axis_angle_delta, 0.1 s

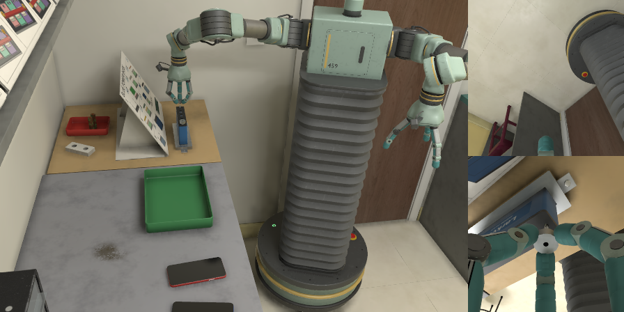R 148 -615 133, 0 -1 -100, -71 70 -1, 16, tips 0 -16 147, 14 8 146, -14 8 146. L 534 198 258, 0 0 -100, 0 -100 0, 142, tips 0 82 147, 71 -41 147, -71 -41 147. Base. Camera 1713 -145 929, -83 -13 -54, -18 98 3

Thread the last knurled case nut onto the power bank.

right position: 0.0 0.0 -1.0; rotation: -0.74 -0.67 0.04 0.8; gripper: 0.1; thumb: 0.0 0.8 -0.4; index: -0.9 -0.7 -0.5; middle: 0.8 -0.8 -0.5
left position: 0.0 0.0 0.0
base: 0.0 0.0 0.0
